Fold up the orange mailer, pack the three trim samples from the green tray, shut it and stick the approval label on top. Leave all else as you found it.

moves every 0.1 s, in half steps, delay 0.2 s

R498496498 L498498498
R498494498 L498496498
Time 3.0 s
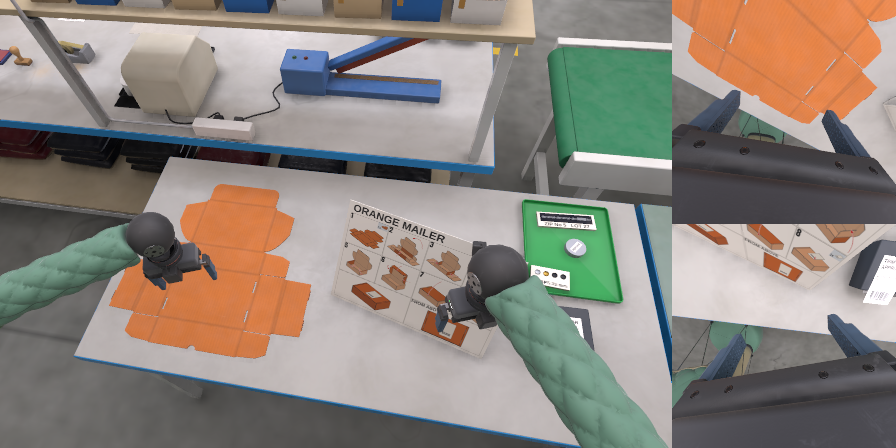C558 R549705324500600500598500519110e590651204 L395727359500600500598500519110e283689303

R498490498e503496515 L498490498e507498506
R498482498e503486513 L498482498e507488506
R497474495e503478513 L498474498e507480506
R497466495e503472515 L498468498e507476506
R498460498e503466515 L498462498e507470506
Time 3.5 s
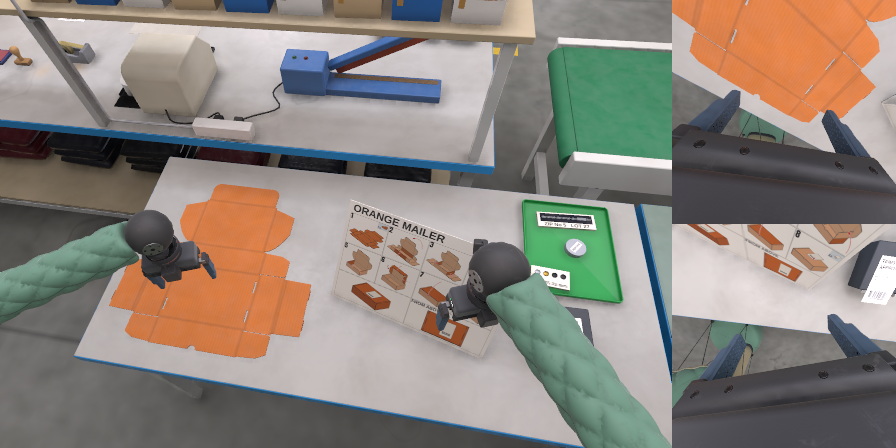C558 R549703324500600500598500519110e590649204 L395724359500600500598500519110e283687303

R498454498e503462515 L498454498e507464506
R498450498e503460515 L498450498e507460506
R498442498e501456515 L498442498e507456504
R498450498e501460515 L498450498e507460506
R498458498e503464515 L498458498e507466506
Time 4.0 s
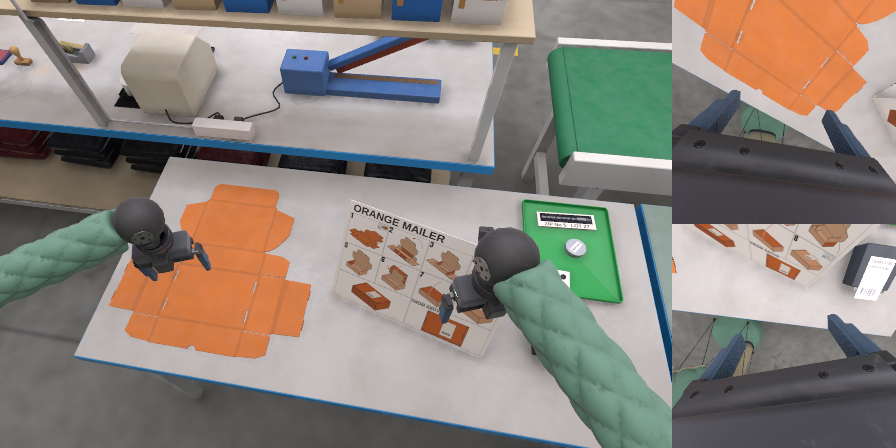C558 R549691324500600500598500519110e590639204 L395712359500600500598500519110e283676303

R498458498e503464515 L498460498e507466506
R498460498e503464515 L498462498e507466506
R499458496e503464515 L497458497e507466506
R497458495e503464515 L497458497e507466506
R497458497e503464515 L498460498e507466506
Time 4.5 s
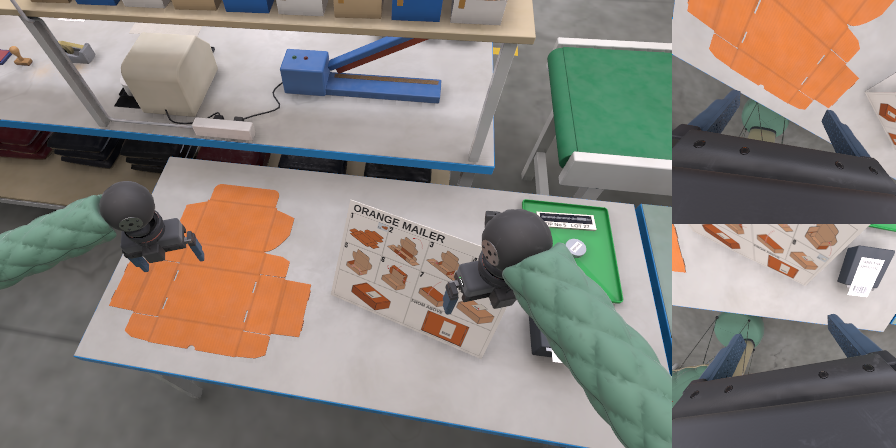C558 R549680324500600500598500519110e590628204 L395701359500600500598500519110e283665303

R498460498e502466517 L499462496e507468506
R498458498e502466517 L498460498e507468506
R498460498e503466515 L498458498e507468506
R498462498e505466515 L498462498e507470506
R499458496e503464515 L498460498e507466506
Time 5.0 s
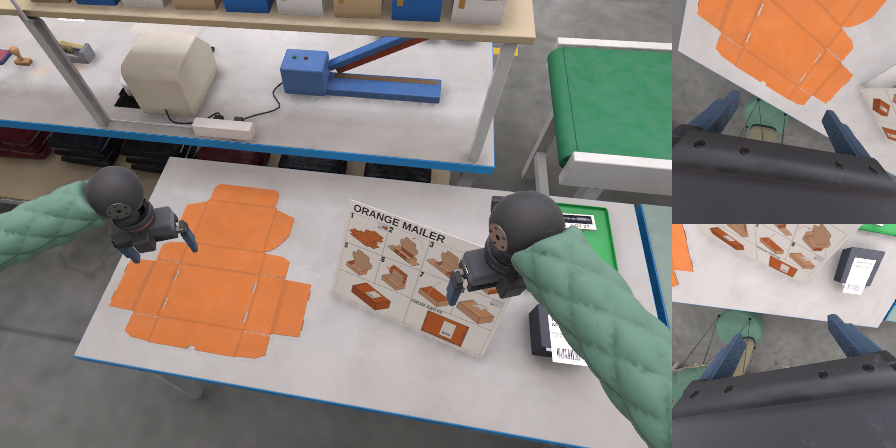C558 R549669324500600500598500519110e590617204 L395691359500600500598500519110e283655303

R497460495e503464515 L498462498e507468506
R497458497e502464517 L499458496e509466506
R498460498e504464517 L498460498e507468506
R498458498e504462517 L497458497e507466506
R498454498e502462517 L497454497e507464506
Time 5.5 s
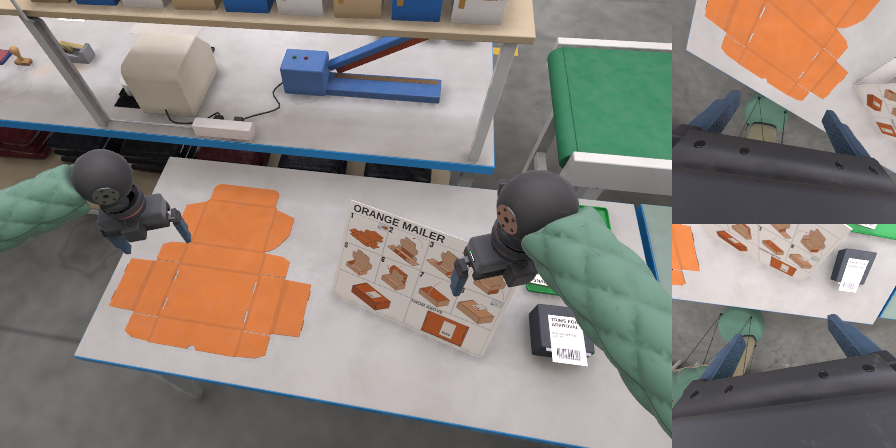C558 R549659324500600500598500519110e590607204 L395680359500600500598500519110e283644303

R499458496e502464517 L498458498e509464506
R497458495e503464515 L499460496e509466506
R497458497e502464517 L499460496e509466506
R498458498e502464517 L498458498e509468506
R499462496e504466517 L498462498e508470508
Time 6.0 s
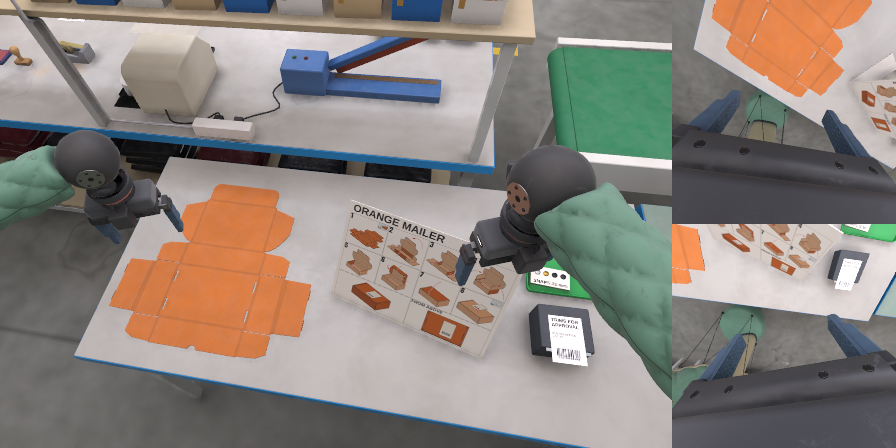C558 R549648324500600500598500519110e590596204 L395670359500600500598500519110e283633303

R499458496e504464517 L498458498e509466506
R498456498e502462517 L497456497e507462506
R497456497e502462517 L497458495e507464506
R497458495e502464517 L497460495e509468506
R497460495e504466517 L498462498e508468508
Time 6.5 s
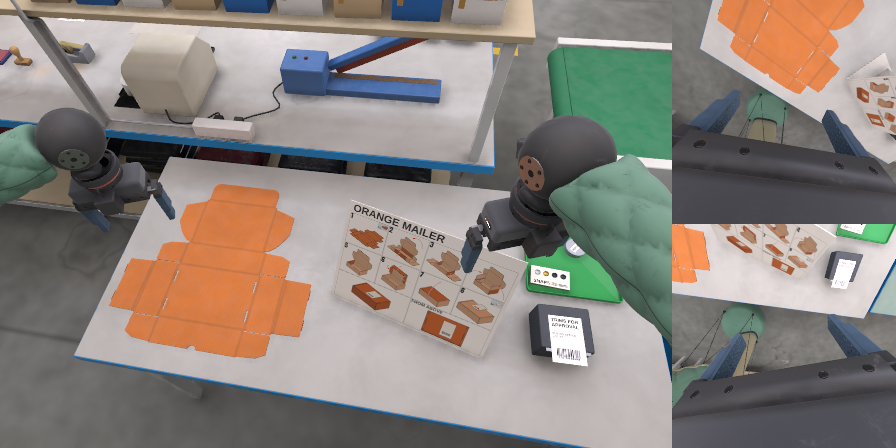C558 R549636324500600500598500519110e590583204 L395658359500600500598500519110e283620303

R498458498e504464519 L498458498e508466508
R498456498e502460519 L498456498e509464506
R499458496e502462517 L498458498e509464506
R497460495e504464517 L499462496e509468506
R497466497e506464520 L499468496e508470508
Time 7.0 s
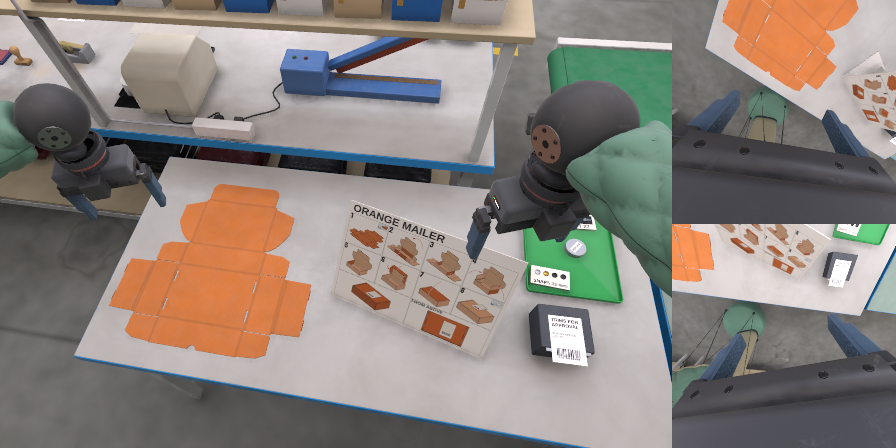C558 R549627324500600500598500519110e590574204 L395648360500600500598500519110e283612303

R497476497e504472519 L497476497e506478508
R498484498e504486519 L497484497e509488506
L498490498
hold
hold
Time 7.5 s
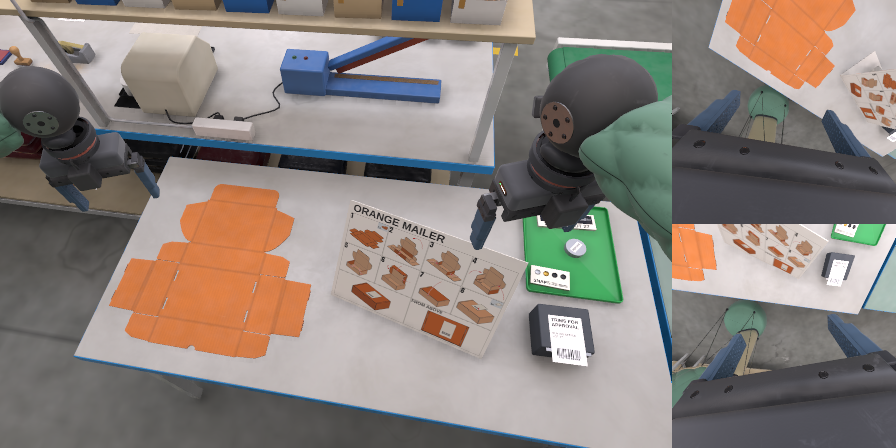C558 R549621324500600500598500519110e590566204 L395642359500600500598500519110e283604303

R497494495
L497496495
hold
hold
R498498498
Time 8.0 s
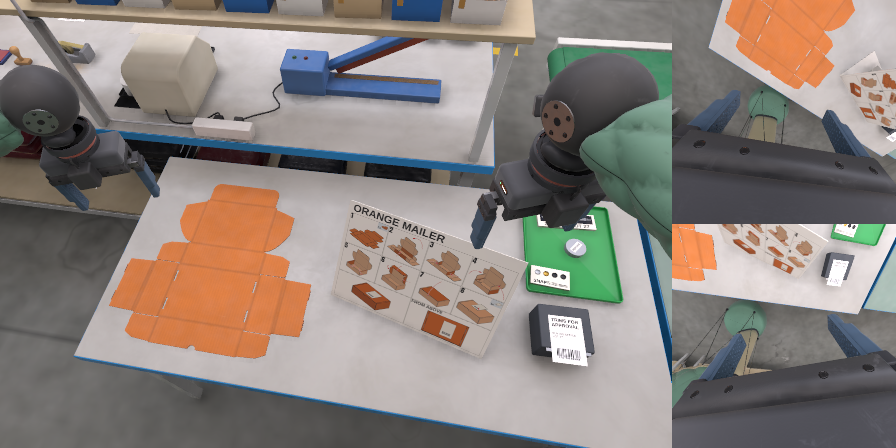C558 R549621324500600500598500519110e590566204 L395642359500600500598500519110e283604303

R500502500
R500506502502500500500
R499510504502500502500e515522524
R501512504502500502500e519530525
R503516507503500503500e518532527
R500518510503498503500e518532529
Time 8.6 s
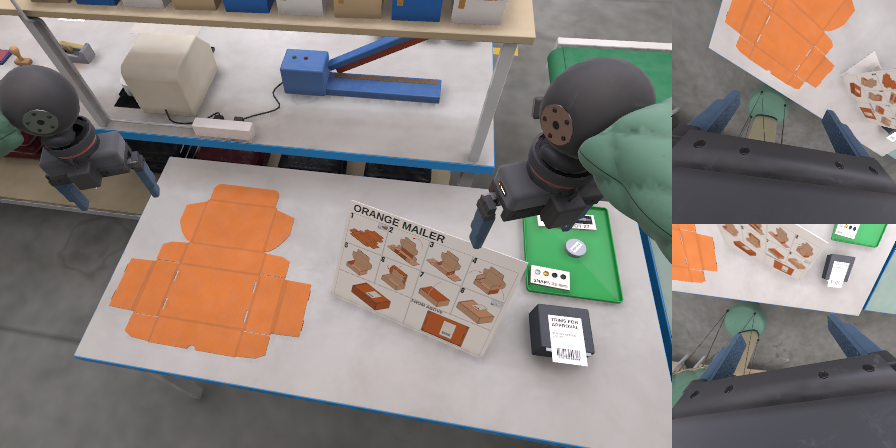C558 R549623325499600500598501519110e592568205 L395642359500600500598500519110e283604303

R497522512503498503500e520534531
R497526514503500503500e521540534
R496530516503500505500e523546534
R496534518505498505500e523552536
R493534521505498505500e524554538
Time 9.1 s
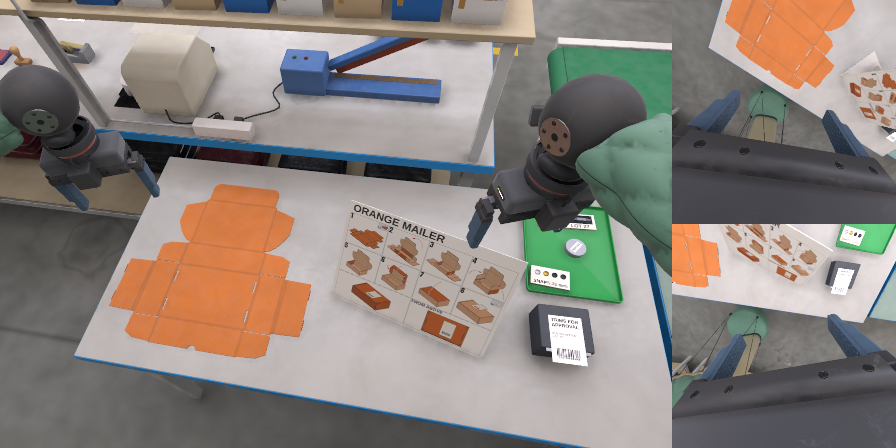C558 R550629329496600503598503519110e596576208 L395642359500600500598500519110e283604303

R489536522505498505500e523558544
R486540526505498505500e522562546
R481544529505496505500e523570550
R479544530507496506500e521572552
R474546531507496506500e519574553
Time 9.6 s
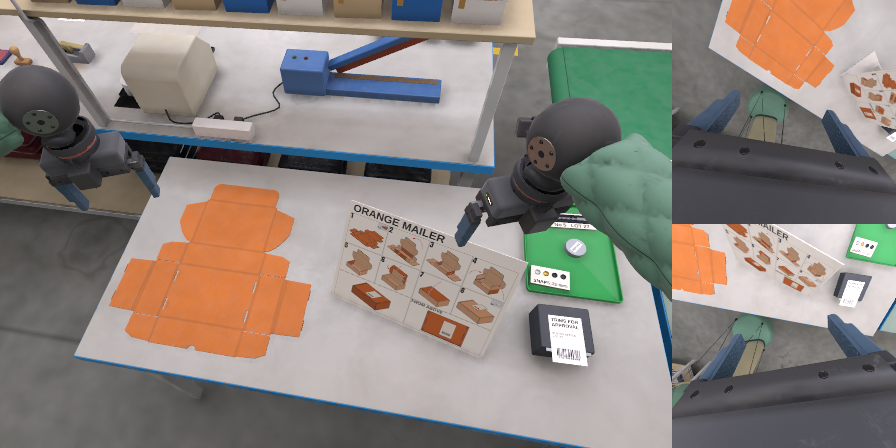C558 R548641336490599507597508521110e601589215 L395642359500600500598500519110e283604303

R468546534507496506500e515576561
R463548537506496508500e512580564
R458548540506494508500e509582568
R452552538507494506500e507586567
R449558535505492505500e502586570
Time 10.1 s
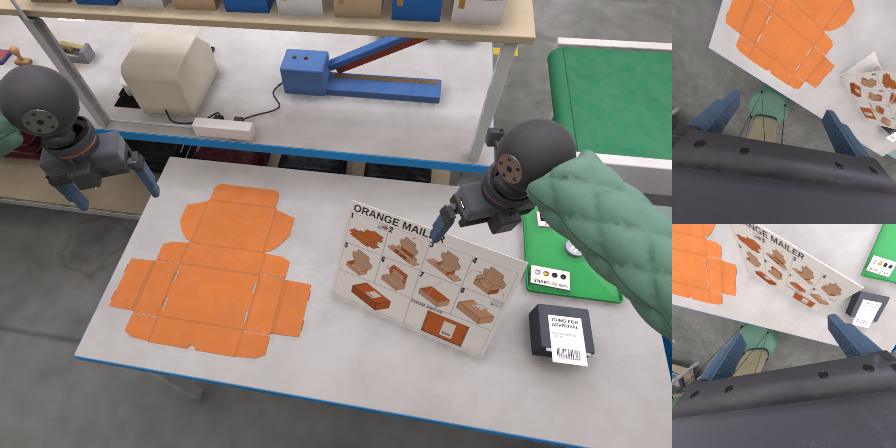C558 R540654346484598512596513526110e605606226 L395642359500600500598500519110e283604303

R444568528501490504500e498584573
R439578523497490503500
R436578520495488503500
R428584518493486503500
R420582517494486501500e478584585
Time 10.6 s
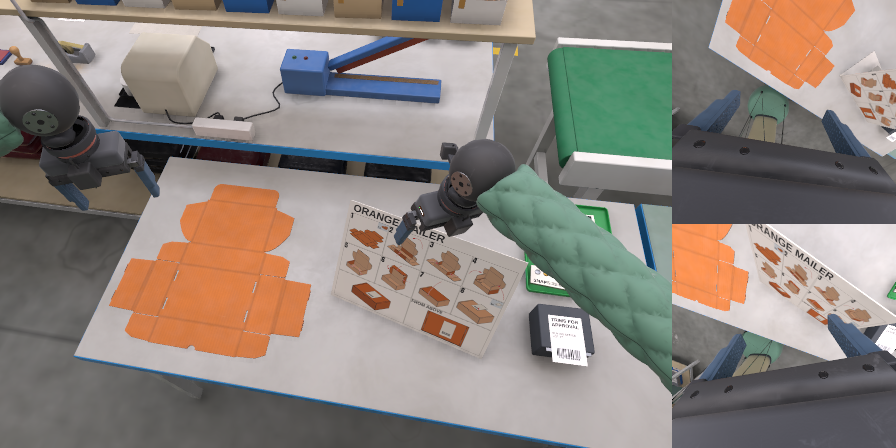C558 R525675356478597511592517534110e605629245 L395642360500600500598500519110e283603303

R419576514496486499500e471578584
R413570511496484499500e466570585
R406572507496482499500e459572587
R404566507498482500500e456566584
R401568502498482498500e452562583
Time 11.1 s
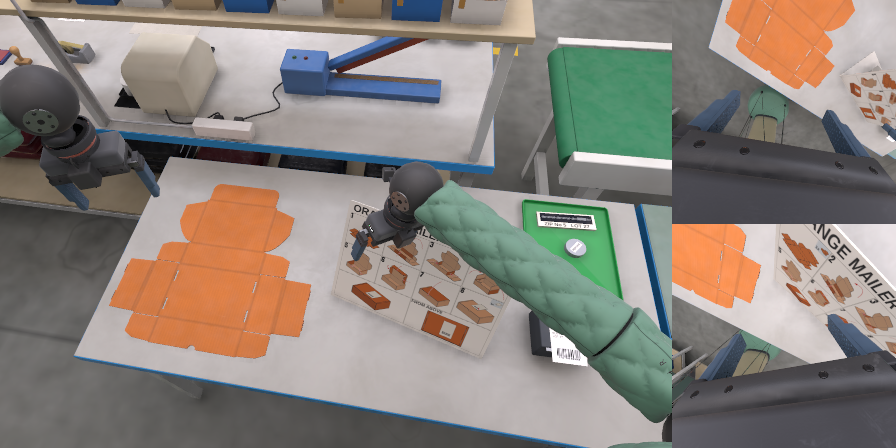C558 R505696361476597503587520545110e599645262 L395642360500600500598500519110e283603303

R402560500498482498500e448556583
R398556497498480498500e444552582
R399552493501480496500e441548579
R396550488501480496500e435546579
R399546485501480496500e436542574
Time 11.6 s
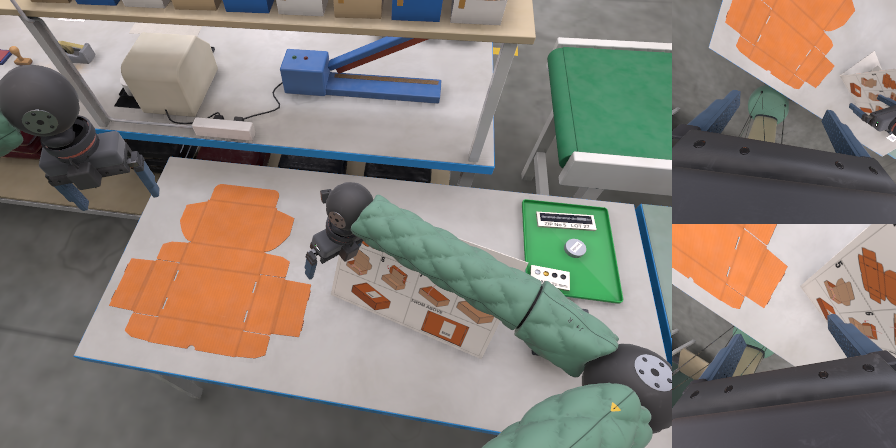C558 R475716362479598496577519561110e583661287 L395642360500600500598500519110e283603303

R399542483501478496500e432536575
R404538482503480495500e431530570
R406534480503480495500e429530566
R411532477503480495500e430524562
R414530474505480495500e429518560
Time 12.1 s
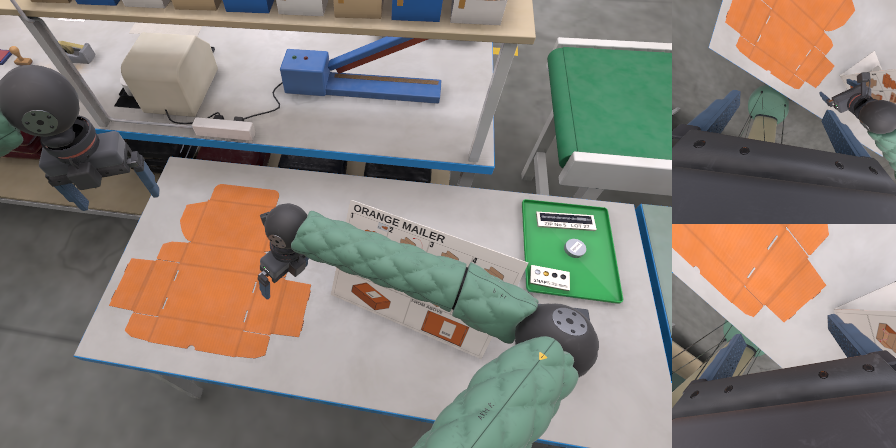C558 R450728358484598494565516574110e570668302 L395642360500600500598500519110e283603303

R418526473505480495500e430516556
R422524474505480495500e428514553
R424522472505482495500e429512549
R428520473505482495500e430510546
R434518473506482493500e433508542
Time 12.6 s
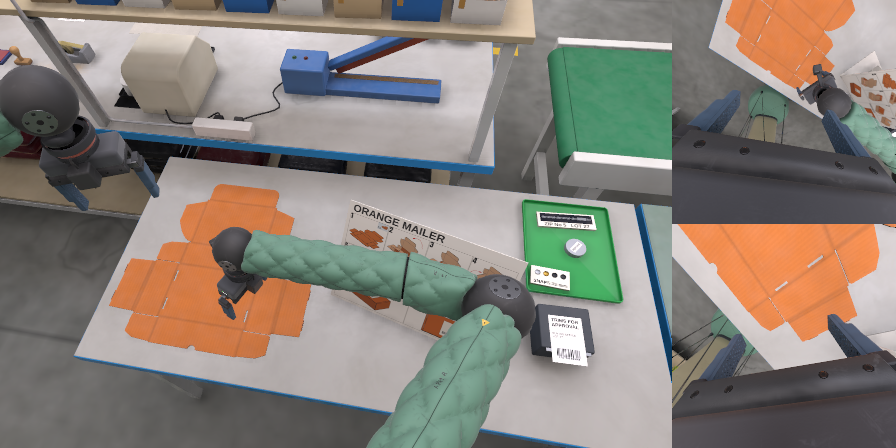C558 R424738351490599495549509587110e548673319 L395642359500600500598500519110e283603303

R439516472506484493500e433506540
R444514475505486495500e441502536
R449514474505486497500e441502532
R454510477507486495500e447502527
R458510478507486495500e450504523
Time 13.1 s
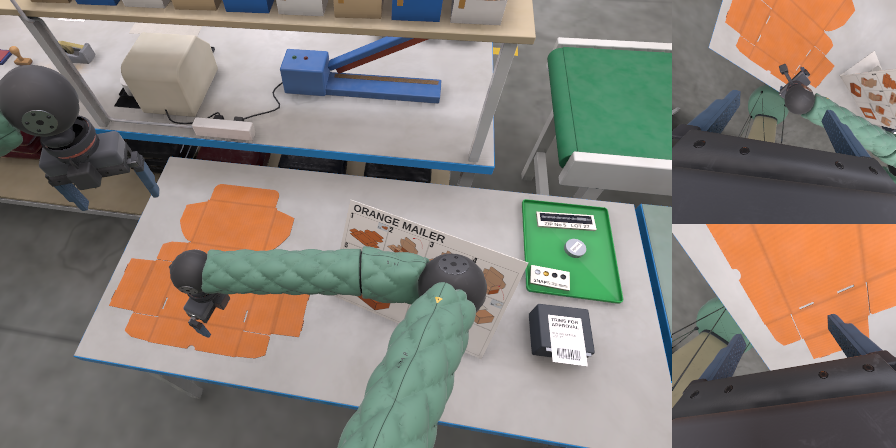C558 R409743345496600499536503593110e535674328 L395642359500600500598500519110e283603303

R464510479505488497500e454502520
R467508482503490497500e459498519
R471506483505492497500e461498518
R475504484505492497500e466500515
R480504487502492498500e471502510
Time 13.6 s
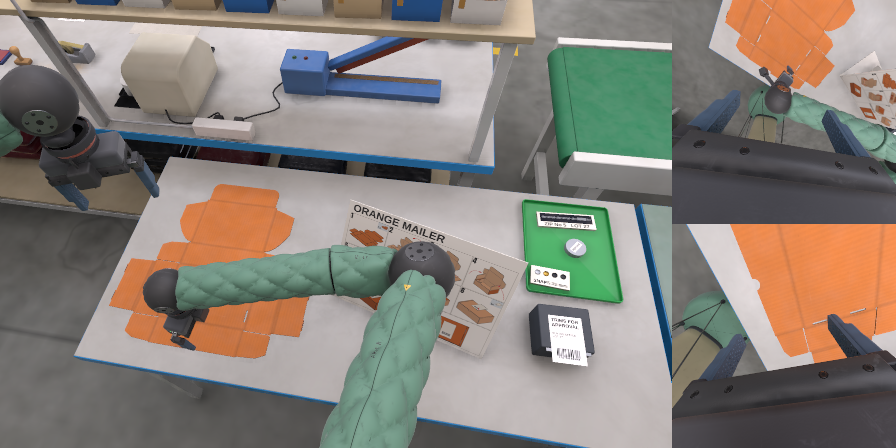C558 R398747340499600503525497597110e523673333 L395642359500600500598500519110e283603303

R484502490502494498500e475500509
R488502491e480500508
R492500492502498498500
hold
hold
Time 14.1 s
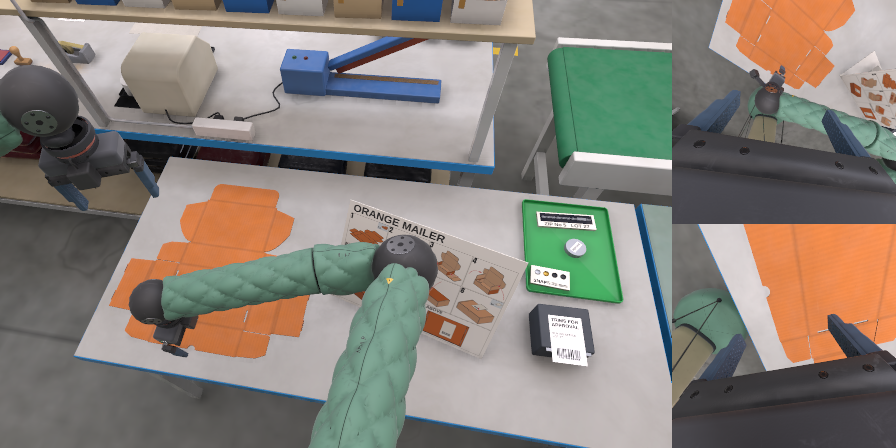C558 R393749337501600506519494598110e516672336 L395642359500600500598500519110e283603303

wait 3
R498496498
R499494496
hold
hold
R498498498
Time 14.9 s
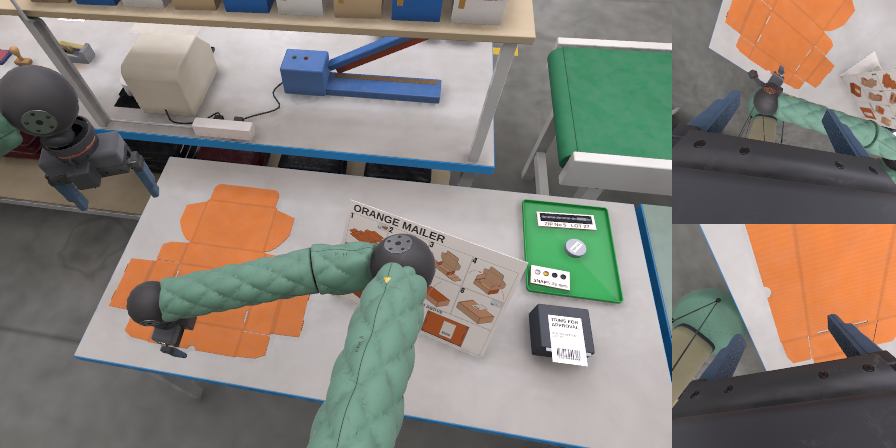C558 R393748336501600507518493598110e516672337 L395642359500600500598500519110e283603303

L498500498500502500500
L496514499500510498500
L493530503501518496500
L490548506501526494500
L490558508502532492500
L490562508502534490500
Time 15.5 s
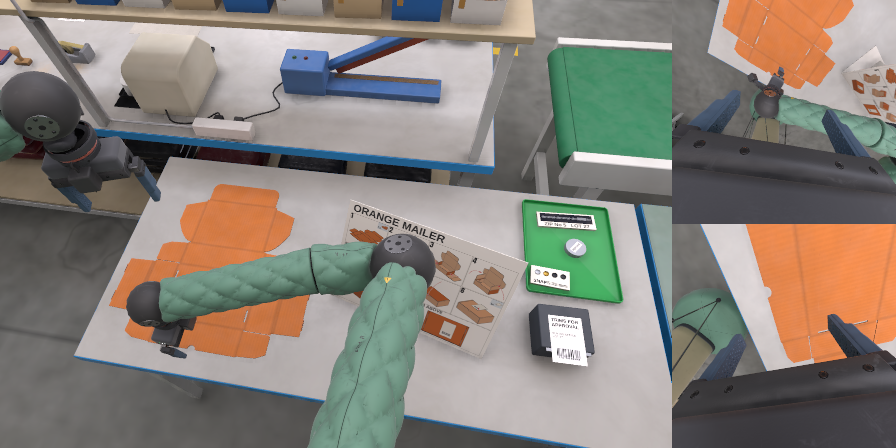C558 R393748336501600507518493598110e516672337 L394646360501600500599499512110e282606303

L488562508502536490500e484556498
L488564508504536493500
L490562508504534493500
L490564508504534493500
L490560508504534491500
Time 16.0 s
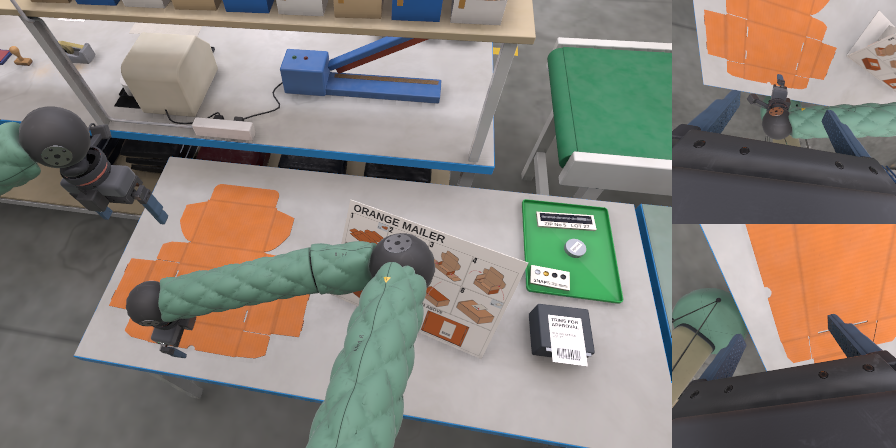C558 R393748336501600507518493598110e516672337 L391665363510600500596491475110e276623301

L490562508506534491500
L490564508506534491500e491550494
L490562508506534493500
L490562510508534492500
L490562508508534492500
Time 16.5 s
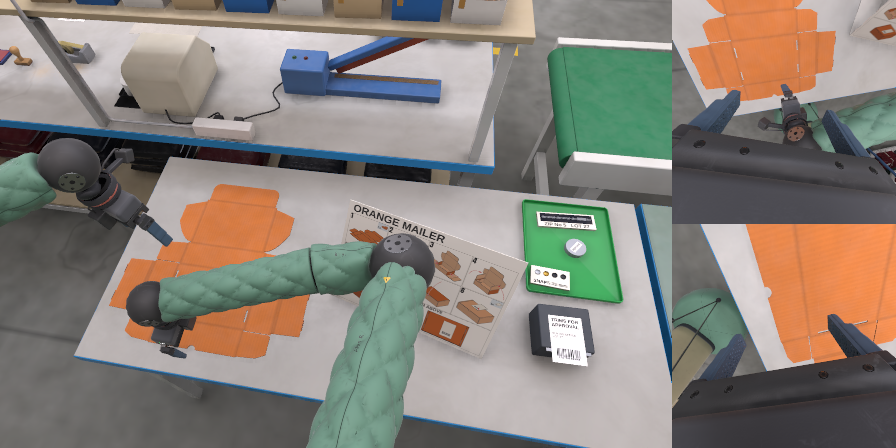C558 R393748336501600507518493598110e516672337 L389682366517599500584485448110e272634299

L490562508508534492500
L490562510508534492500e497544493
L490562510510532492500
L490564510510534492500
L490564508510534492500
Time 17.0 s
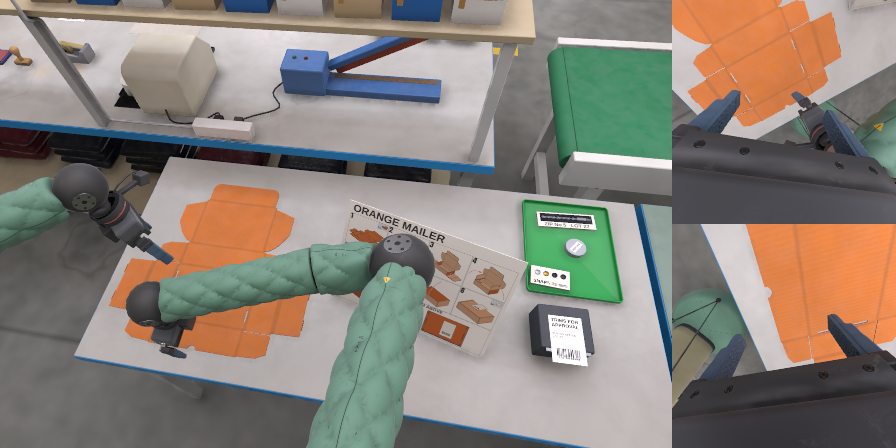C558 R393748336501600507518493598110e516672337 L386700369525597500561484422110e269646296

L490562508512532492500
L490562508512532492500
L490562508512532492500e504542493
L490562510512532492500e506540493
L491560510514532493500e508542494
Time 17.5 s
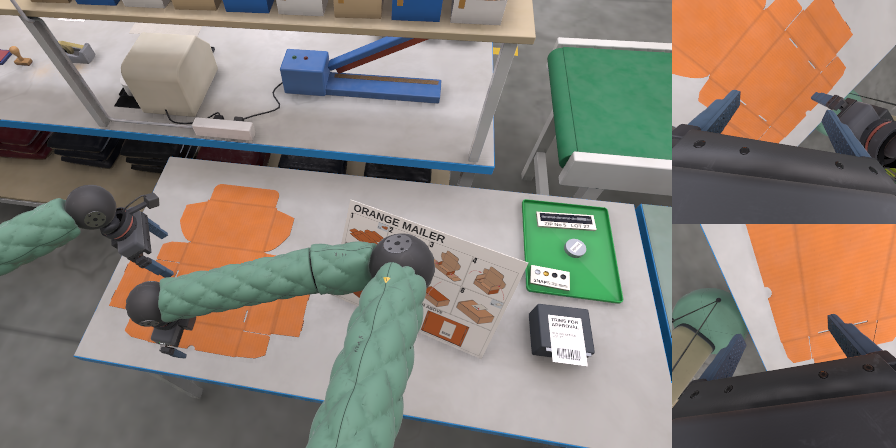C558 R393748336501600507518493598110e516672337 L383718372532595501532490406110e267658292

L492564508514532491500e510546494
L490562510514532491500
L490562508514532493500
L492552506512526494500
L495538505509518496500
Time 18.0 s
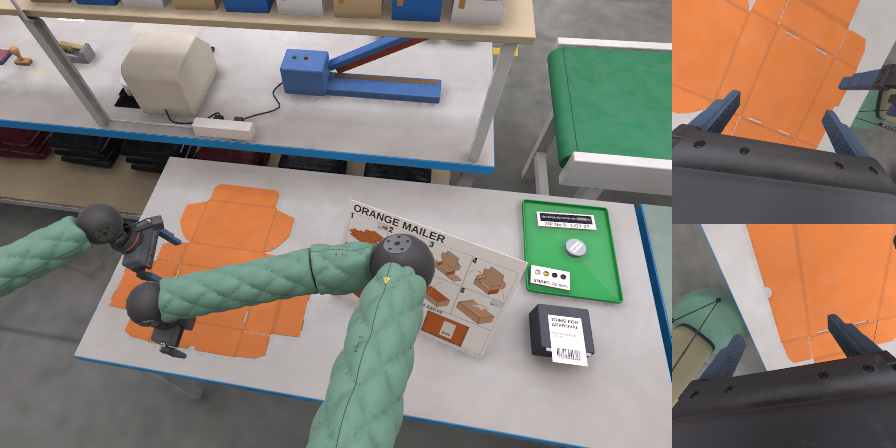C558 R393748336501600507518493598110e516672337 L380736375540592501501501400110e266669288

L498520502507510497500
L500502500
hold
hold
hold
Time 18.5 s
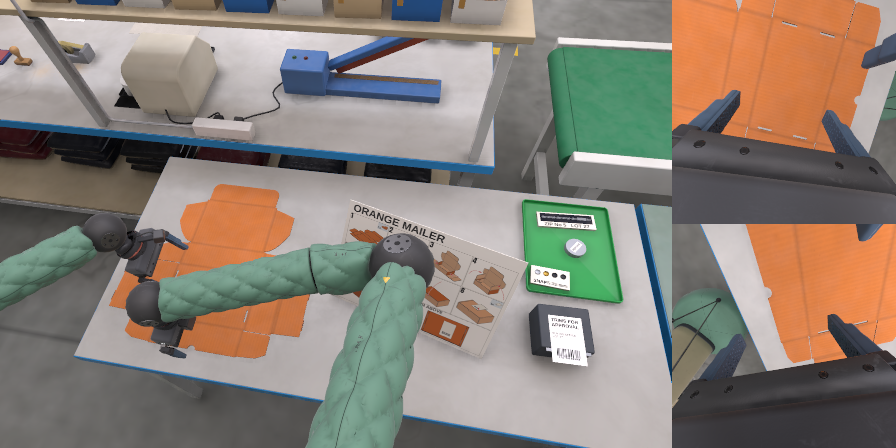C558 R393748336501600507518493598110e516672337 L378746377543590501486508401110e267675287

hold
L503494497
hold
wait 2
R500508498500500500491 L507510497500500500485
R499520496500500500477 L515524495500500500460
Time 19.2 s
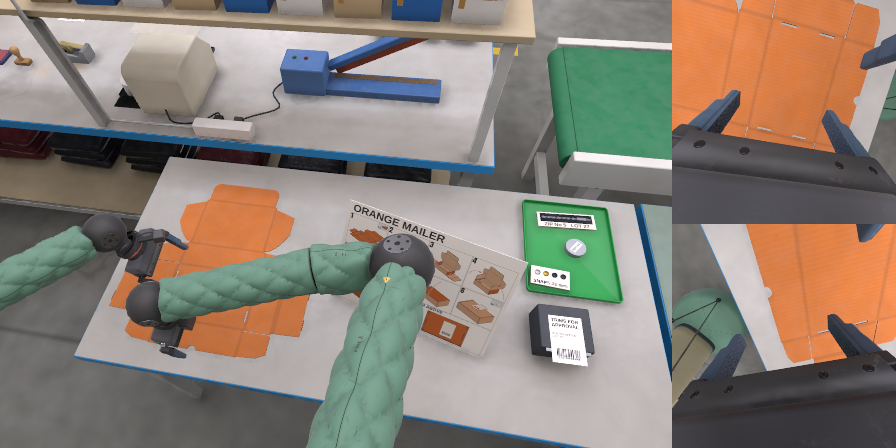C558 R393748336501600507518493598110e516672337 L378745377543590501486508401110e267674287

R499532496 L522538493
R499540494500500500464 L526544494500502500460e531524515
R500542492 L528546494500502500467
R499542494500500500485 L528546494500500500461
R499540494 L527550492
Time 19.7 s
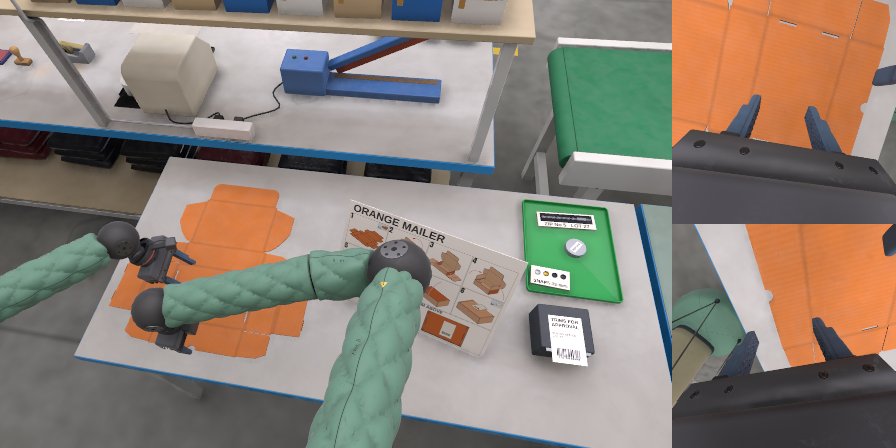C558 R392756335502600507518493598073e515676336 L383754376543590501485508401050e270678288

R499540494500500502490 L527546492502500500482
R499538496 L522544493
R499536496500502500497 L517544496500502500495
R498532498e486514499 L513540497e531524509
R500526500 L507536497e525520508
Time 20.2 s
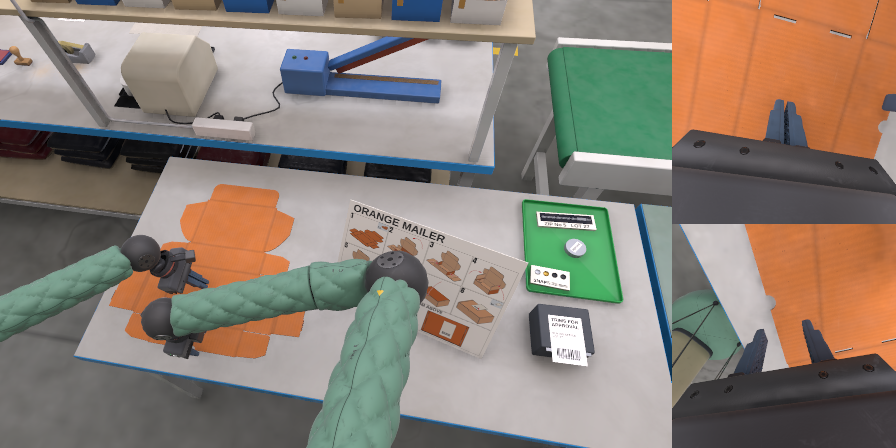C558 R392768335501600506518494598045e513682334 L390768375543590501485508401000e277686289

R500518500 L501530496
R500514498 L501522496
L501522496
hold
hold
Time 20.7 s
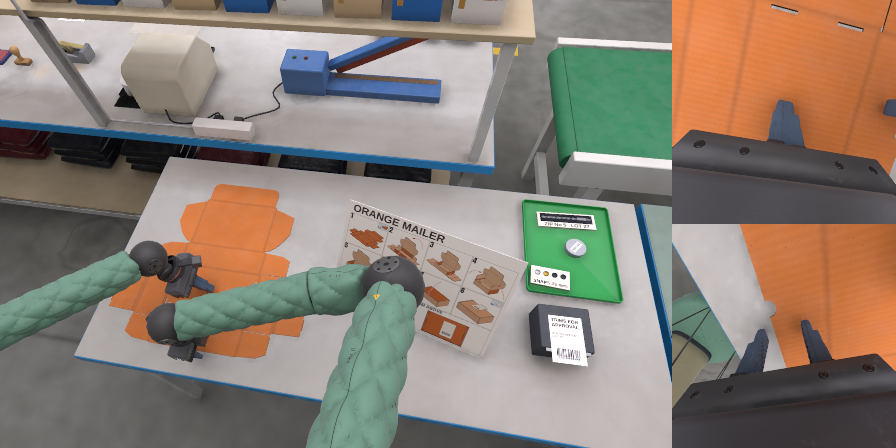C558 R392774334501600506519493598045e512685333 L391774375544590501484508402000e280689290

hold
hold
R500498500
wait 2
R502504502 L499522494
R501512504 L500522490
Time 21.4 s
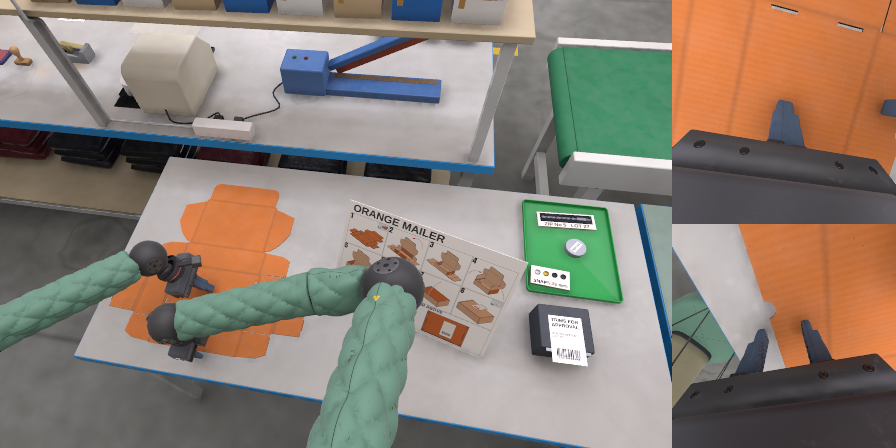C558 R392775335501600506519494598045e512685333 L391774375544590500484508402000e280690290

R502508509 L499522487
R503504513 L499524485
R505502522
R507500524
R504494517 L499524485
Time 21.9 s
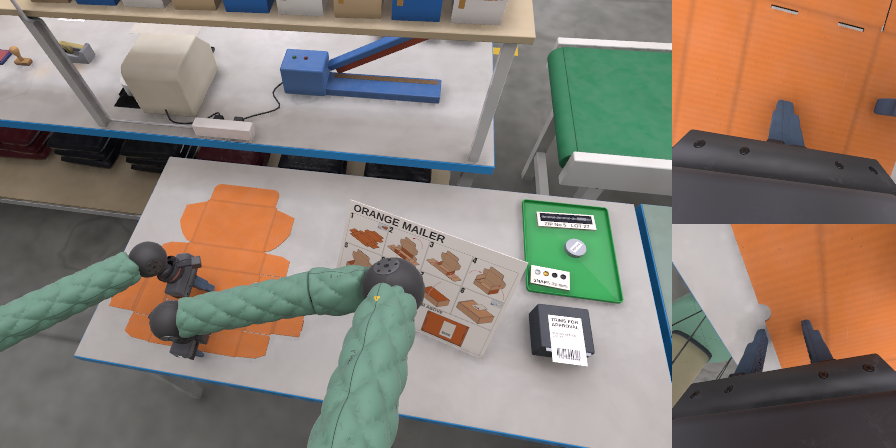C558 R392776337501600505519495598045e512686333 L391774375544590502484510402000e280690289

R504486517504500499500
R505480515504500499507
R504478517
R502476517
R504474517
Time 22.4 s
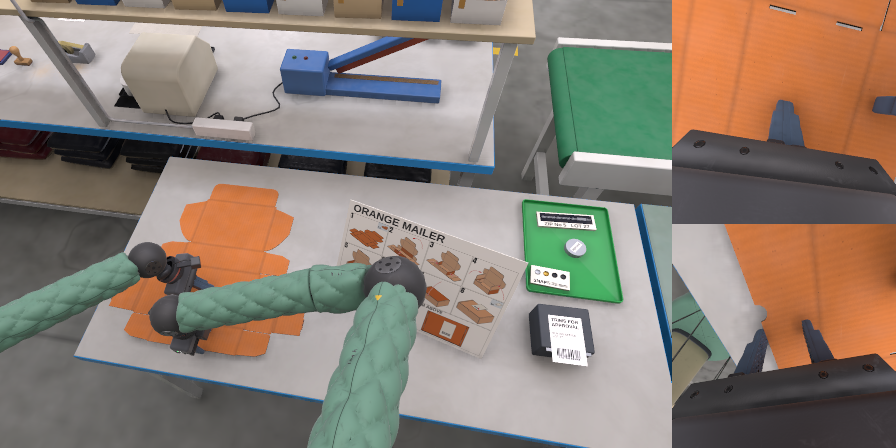C558 R392774338501600504518496598048e513685333 L391774375544590502485510402000e279690289

R504472519
R505472524
R506472526e500478508
R505476524508502500500
R502482502521502497500 L501522488
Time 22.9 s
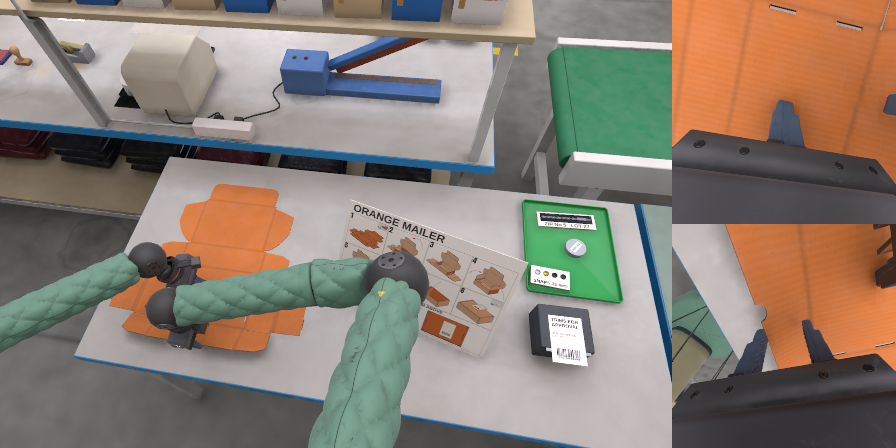C558 R393767340501600504518496598048e514682334 L391774375544590502485510402000e279690289

R497492479536502494500 L500522490
R492512463539500492500
R494526466534500494500
R496534481526500496500
R500534500515500497500
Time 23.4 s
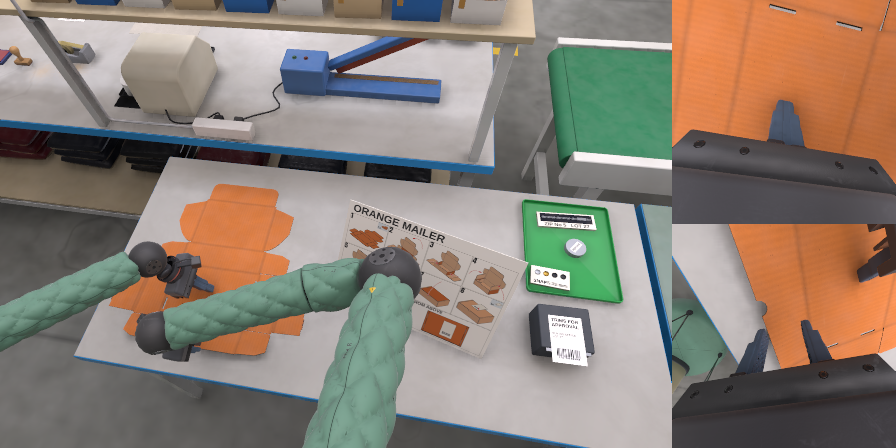C558 R392767336505596527518472594045e510681335 L391774375544590501485509402000e279690289

R504520517
R508504527
R507488524e503482507
R504476517e502478509
R504466519
